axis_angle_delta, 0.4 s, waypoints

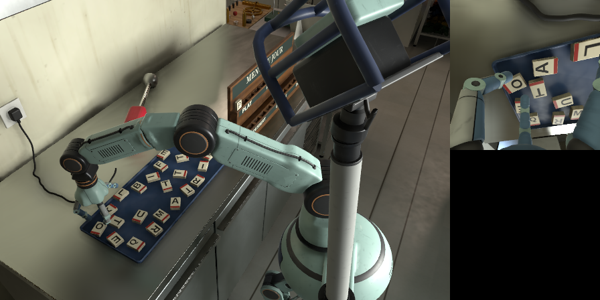R 627 126 45, 0 0 -100, -85 -53 0, 102, tips 0 -32 147, 98 57 127, -28 16 146. Base. Camera 24 723 971, 22 -72 -66, -96 -29 -1

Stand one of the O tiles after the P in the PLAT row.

position: -0.5 0.0 -2.5; rotation: -0.06 0.07 -1.00 3.4; gripper: 10.3; thumb: 0.0 0.0 0.0; index: 0.0 0.0 0.0; middle: 0.0 0.0 0.0
